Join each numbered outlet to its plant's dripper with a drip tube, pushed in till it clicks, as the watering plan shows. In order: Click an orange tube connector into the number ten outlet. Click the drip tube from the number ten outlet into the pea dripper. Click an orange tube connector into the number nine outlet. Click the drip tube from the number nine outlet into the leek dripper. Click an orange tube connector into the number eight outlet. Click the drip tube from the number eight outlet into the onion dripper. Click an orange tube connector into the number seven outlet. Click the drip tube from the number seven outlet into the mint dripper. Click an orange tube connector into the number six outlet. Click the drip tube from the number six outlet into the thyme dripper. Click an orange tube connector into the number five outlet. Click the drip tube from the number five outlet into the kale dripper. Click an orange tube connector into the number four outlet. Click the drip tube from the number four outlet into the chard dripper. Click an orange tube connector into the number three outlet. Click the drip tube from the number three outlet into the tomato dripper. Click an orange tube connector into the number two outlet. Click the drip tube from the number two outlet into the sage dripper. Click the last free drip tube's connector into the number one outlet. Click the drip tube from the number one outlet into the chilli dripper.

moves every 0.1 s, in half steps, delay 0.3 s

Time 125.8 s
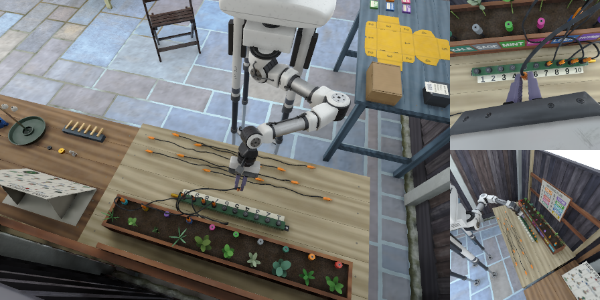C560 R508737342482585451402490519012e599692409

R477512418492504499500e457504462
R472510419492504499500e454508462
R471512420492504499500e453514463
R470512422492504499500e452512465
R475510436494504499500
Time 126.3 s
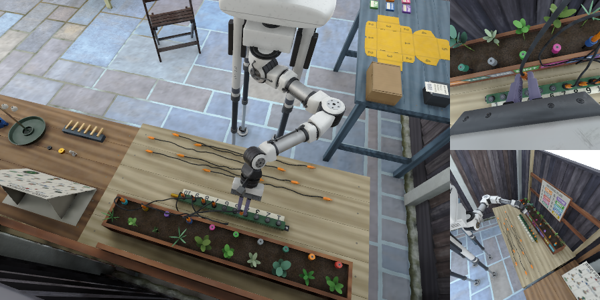C560 R508739319482580443404497527012e594695405

R481506454496502498500
R489502475497500500500
hold
hold
hold
